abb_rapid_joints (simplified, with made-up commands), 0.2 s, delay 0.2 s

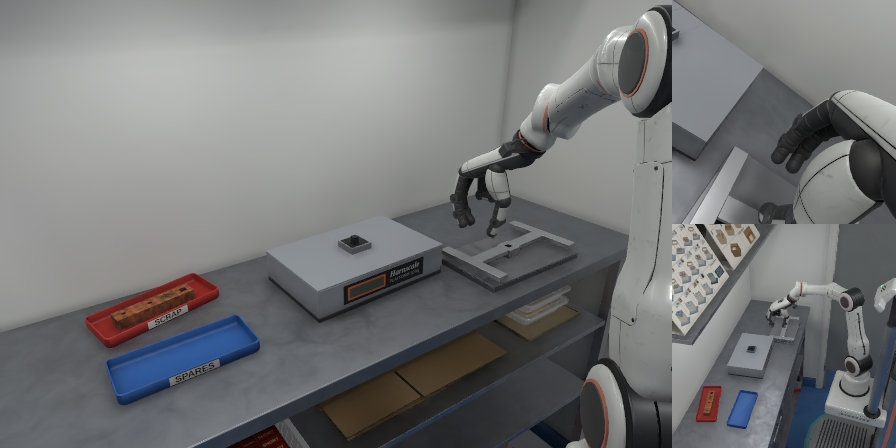R joints 34 11 101 22 51 -76, 607 -239 95, 0 1 -100, 99 14 0, 48, tips 21 32 177, 34 101 178, 9 101 177, -14 57 94, -31 56 84. Torso joints 368. Base. Camera -151 450 531, 83 -38 -40, -43 -90 -3
MoveAbsJ [33.9,11.3,101.3,22.4,51.2,-76.1], v10, fine, tool0;
g_MoveTo 47.9;
Set_thumb [21.1,31.6,176.5];
Set_index [33.6,100.6,178.1];
Set_middle [8.8,100.9,177.5];
Set_ring [-14.3,57.1,93.6];
Set_little [-30.6,55.6,84.4];
Set_torso [368.4];
Set_base [0.0,0.0,0.0];

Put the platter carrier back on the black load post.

MoveAbsJ [41.8,17.1,95.6,23.1,56.1,-85.6], v200, fine, tool0;
g_MoveTo 47.7;
Set_thumb [20.8,31.6,176.0];
Set_index [33.6,100.8,178.1];
Set_middle [8.8,101.9,177.7];
Set_ring [-14.5,57.2,94.4];
Set_little [-30.4,55.7,84.4];
Set_base [-0.1,0.0,0.0];
